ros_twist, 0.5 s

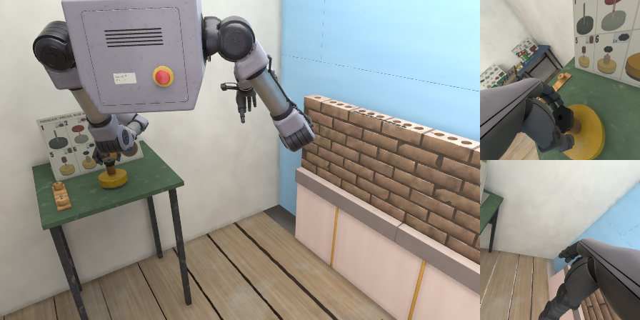R 446 -250 1159, 4 -1 -100, 100 -2 4, 96, tips 15 -12 123, 26 105 124, 5 106 125, -16 106 122, -40 102 103. L 481 339 971, 1 -1 -100, 26 -97 1, 56, tips 15 -11 124, 24 -83 125, 5 -82 125, -11 -40 66, -27 -38 59. Base. Camera -888 -205 1607, 90 -2 -44, -4 -100 -4

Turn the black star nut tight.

right_twist: {linear: {x: 0.000, y: 0.000, z: 0.000}, angular: {x: 0.00, y: 0.00, z: 0.00}}
right_gripper: {position: 0.096}
right_thumb: {thumb_x: 0.000, thumb_y: 0.000, thumb_z: 0.000}
right_index: {index_x: 0.000, index_y: 0.000, index_z: 0.000}
right_middle: {middle_x: 0.000, middle_y: 0.000, middle_z: 0.000}
right_ring: {ring_x: 0.000, ring_y: 0.000, ring_z: 0.000}
right_little: {little_x: 0.000, little_y: 0.000, little_z: 0.000}
left_twist: {linear: {x: -0.002, y: 0.003, z: 0.000}, angular: {x: 0.00, y: 0.00, z: 1.40}}
left_gripper: {position: 0.046}
left_thumb: {thumb_x: 0.000, thumb_y: -0.010, thumb_z: 0.000}
left_index: {index_x: 0.000, index_y: 0.010, index_z: 0.000}
left_middle: {middle_x: 0.000, middle_y: 0.010, middle_z: 0.000}
left_ring: {ring_x: 0.000, ring_y: 0.000, ring_z: 0.000}
left_little: {little_x: 0.000, little_y: 0.000, little_z: 0.000}
cmd_vel: {linear: {x: 0.000, y: 0.000}, angular: {z: 0.000}}
